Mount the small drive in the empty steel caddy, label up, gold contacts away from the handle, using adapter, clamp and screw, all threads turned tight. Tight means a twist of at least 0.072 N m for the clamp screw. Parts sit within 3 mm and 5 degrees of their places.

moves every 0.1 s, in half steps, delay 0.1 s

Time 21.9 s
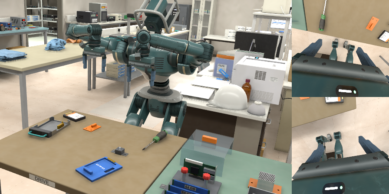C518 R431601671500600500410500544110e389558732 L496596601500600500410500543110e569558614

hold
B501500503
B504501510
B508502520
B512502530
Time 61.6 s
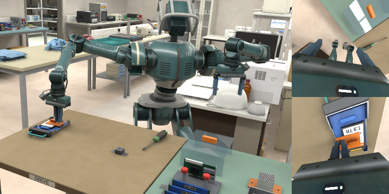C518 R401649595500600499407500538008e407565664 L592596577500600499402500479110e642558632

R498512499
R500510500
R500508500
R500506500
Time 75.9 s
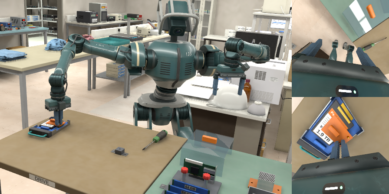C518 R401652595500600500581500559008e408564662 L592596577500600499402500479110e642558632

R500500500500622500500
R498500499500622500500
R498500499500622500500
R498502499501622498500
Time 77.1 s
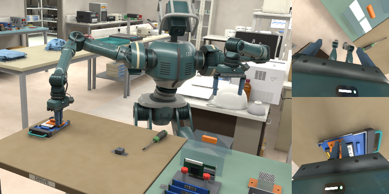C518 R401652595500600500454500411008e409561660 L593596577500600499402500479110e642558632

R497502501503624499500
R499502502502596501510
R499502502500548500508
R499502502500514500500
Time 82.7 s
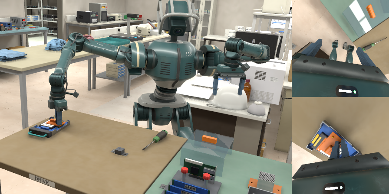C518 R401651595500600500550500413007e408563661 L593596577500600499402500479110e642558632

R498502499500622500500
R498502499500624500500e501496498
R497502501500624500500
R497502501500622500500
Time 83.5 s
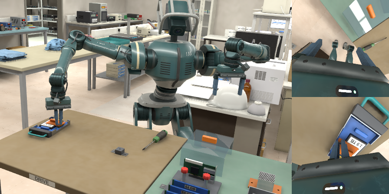C518 R401651595500600500405500468007e409559659 L592596577500600500402500479110e642558632

R499502502500514500500
hold
R501498498500474500500
R501496498500426500500
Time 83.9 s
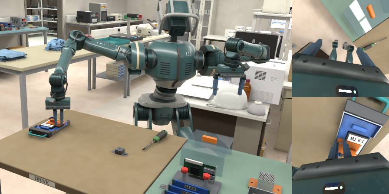C518 R401652595500600500402500479015e409560659 L592596577500600500402500479110e642558632

R500496500500392500500
R499498502500382500500
R500498500500380500500
R500500500499380502500
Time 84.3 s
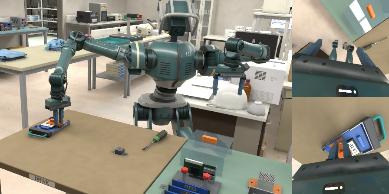C518 R401651595500600500444500417015e409560660 L592596577500600499402500479110e642558632

R500500500499380502500e497510510
R500500500500380500500
R501500498500378500500
R500500500500378500500
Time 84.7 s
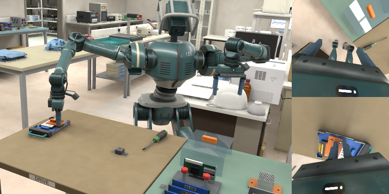C518 R401651595500600500528500404015e408562661 L592596577500600499402500480110e642558632

R500500500500380500500
R500500500500380500500
R500500500498380499500
R500500500498380499500e498508508
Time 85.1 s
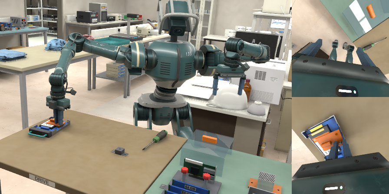C518 R401651595500600500592500460015e408563661 L592596577500600499402500479110e642558632

R500500500500380500500
R500500500499380502500
R498500499499380502500
R500498500500380500500
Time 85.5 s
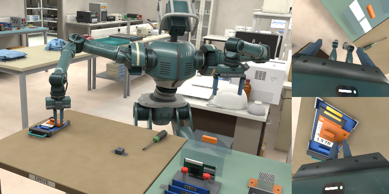C518 R401651595500600500589500545015e408564662 L592596577500600499402500480110e642558632

R500500500500380500500
R500500500500380500500e498510506
R500500500500380500500
R500502500500380500500
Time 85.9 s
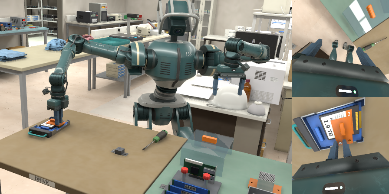C518 R401651595500600500522500597015e407565663 L592596577500600500402500479110e642558632

R500502500500380500500
R501502498500380500500
R500502500500380500500
R500502500500380500500
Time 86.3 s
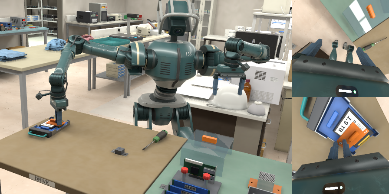C518 R401651595500600500439500579015e407566663 L592596577500600499402500479110e642558632

R500502500500406500500
R500502500500452500500
hold
hold
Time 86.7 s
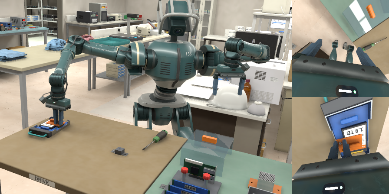C518 R401652595500600500407500537015e407566663 L592596577500600499402500479110e642558632

R500498500500500500485
Re499506504
R500500500
hold
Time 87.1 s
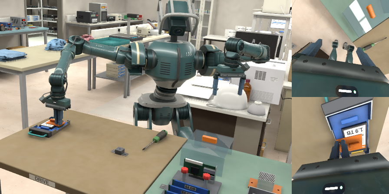C518 R401651595500600500407500537008e407567663 L592596577500600499402500479110e642558632

R500502500500508500500
R500502500500550500500
R500502500500594500500
R500502500500614500500
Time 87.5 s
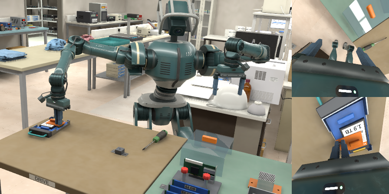C518 R401651595500600500418500558007e407567663 L592596577500600499402500479110e642558632

R500502500500620500500
R500502500500620500500
R500502500501620498500e500500500
R500502500501620498500
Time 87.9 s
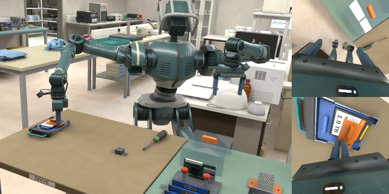C518 R401651595500600500491500600007e407565662 L592596577500600499402500479110e642558632

R500502500500620500500
R500502500500620500500
R500502500500620500500
R500502500500620500500e500500500
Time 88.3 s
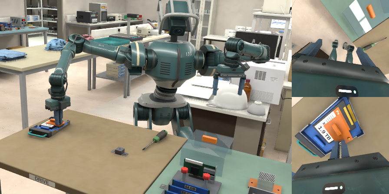C518 R401651595500600500571500571007e408565662 L592596577500600499402500479110e642558632

R500502500500620500500
R500502500500620500500
R500502500501620498500
R500502500501620498500
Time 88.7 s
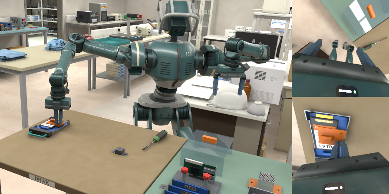C518 R401651595500600500600500491007e408564662 L593596577500600499402500479110e642558632

R498502499500622500500e500500500
R498502499500622500500
R498502499500620500500
R498502499500620500500
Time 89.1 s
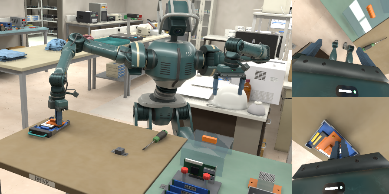C518 R401651595500600500556500417007e408563661 L593596577500600499402500479110e642558632

R498502499500620500500
R498502499501620498500
R500502500501620498500
R499502502502620501500e501498498
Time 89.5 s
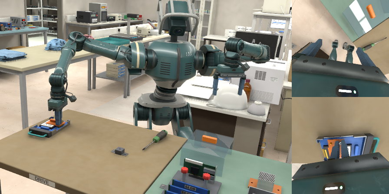C518 R401651595500600500472500404007e408561660 L593596577500600499402500479110e642558632

R499502502502620501500
R499502502500620500500
R499502502501612498510
R499502502503572499509
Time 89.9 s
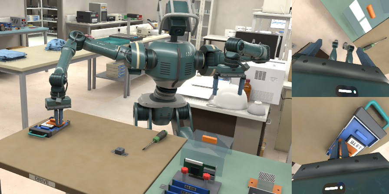C518 R401651595500600499409500459008e409560660 L592596577500600499402500479110e642558632

R498500499500528500500
R501498498
R500498500500492500500
R501498498500452500500
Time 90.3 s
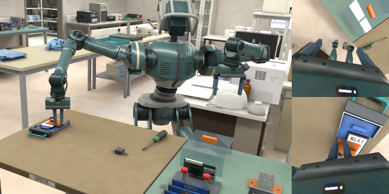C518 R401652595500600500402500480016e409559659 L592596577500600499402500479110e642558632

R501498498500408500500
R500496500500388500500e498508508
R500498500499384502500
R500500500499382502500
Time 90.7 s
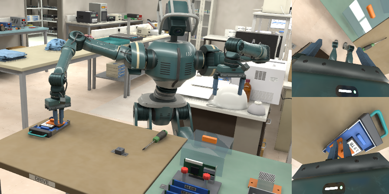C518 R401651595500600500434500425016e409560660 L592596577500600500402500479110e642558632

R500500500500382500500
R500500500500382500500
R500500500500382500500e498508508
R502500501500382500500
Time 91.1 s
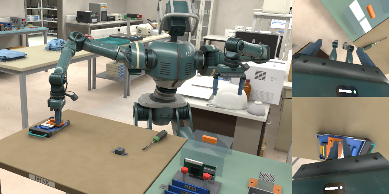C518 R401651595500600500514500401016e408561660 L592596577500600499402500479110e642558632

R500500500500382500500
R500500500500384500500
R500500500498384499500
R500500500498382499500e498510508
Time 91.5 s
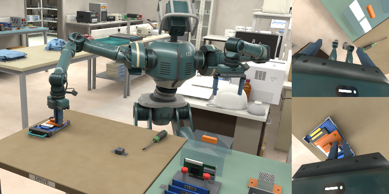C518 R401651595500600500584500446016e408563661 L592596577500600499402500479110e642558632

R500500500499382502500
R500500500499382502500
R500500500500382500500
R500498500500382500500
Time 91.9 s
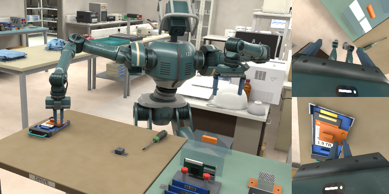C518 R401651595500600500596500528016e408564662 L592596577500600500402500479110e642558632

R500500500500382500500
R500500500500382500500
R500500500500384500500e498508506
R500500500500384500500
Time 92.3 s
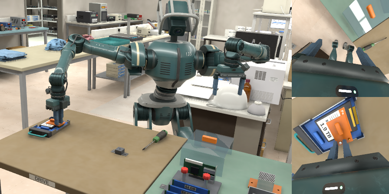C518 R401651595500600500541500591016e408565662 L592596577500600499402500479110e642558632

R500502500500382500500
R498502499500382500500
R500502500500382500500
R500502500500382500500
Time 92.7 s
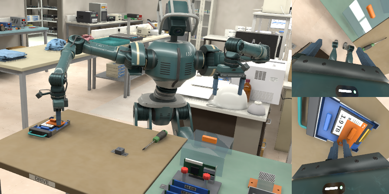C518 R401651595500600500458500591016e407566663 L592596577500600499402500480110e642558632

R500502500498390499500e499506504
R500502500498430499500
R500500500
hold
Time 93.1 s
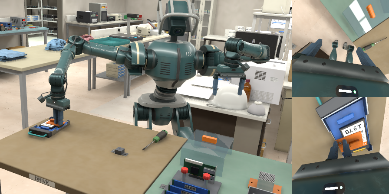C518 R401652595500600500413501548016e407567663 L592596577500600500402500479110e642558632

hold
R500502500
R501502498500500500484
hold
hold
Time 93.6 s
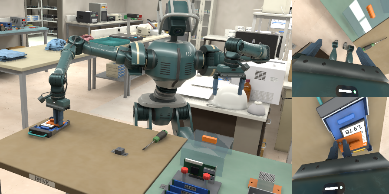C518 R401652595500600500413500549015e407567663 L592596577500600499402500479110e642558632

R500500500
R500500500500508500500
R500500500500548500500
R500500500500590500500
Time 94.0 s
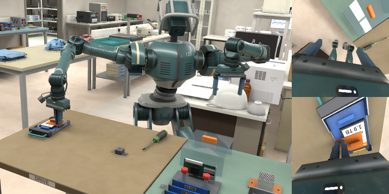C518 R401652595500600500414500550007e407567663 L592596577500600499402500479110e642558632

R500500500500612500500
R500500500500616500500e499502502
R500500500501618498500
R500500500501618498500
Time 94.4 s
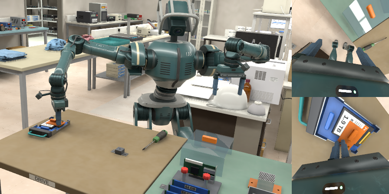C518 R401652595500600500470500595007e407566663 L592596577500600499402500479110e642558632

R501500498500618500500
R501500498502618501500
R501500498500618500500
R501500498500616500500
